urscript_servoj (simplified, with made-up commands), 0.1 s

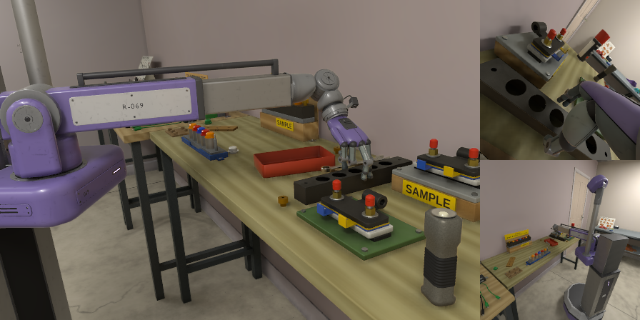R joints -24 89 200 -37 -84 84, 743 194 47, -1 0 -100, 54 -84 0, 68, tips 15 6 122, 24 88 123, 6 89 123, -9 31 79, -18 32 70. Torso joints 668. Base. Camera 631 -792 387, -17 94 -29, 98 15 -8
servoj([-0.4212, 1.5463, 0.200, -0.6388, -1.4641, 1.4626])
rq_move(69)
set_thumb([0.015, 0.006, 0.122])
set_index([0.024, 0.088, 0.123])
set_middle([0.006, 0.089, 0.123])
set_ring([-0.009, 0.031, 0.079])
set_little([-0.018, 0.032, 0.070])
set_torso([0.668])
set_base([0.000, 0.000, 0.0000])

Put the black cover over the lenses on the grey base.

servoj([-0.4219, 1.5357, 0.200, -0.6393, -1.4560, 1.4702])
rq_move(101)
set_thumb([0.015, 0.013, 0.122])
set_index([0.024, 0.080, 0.123])
set_middle([0.006, 0.081, 0.123])
set_ring([-0.009, 0.031, 0.078])
set_little([-0.018, 0.033, 0.071])
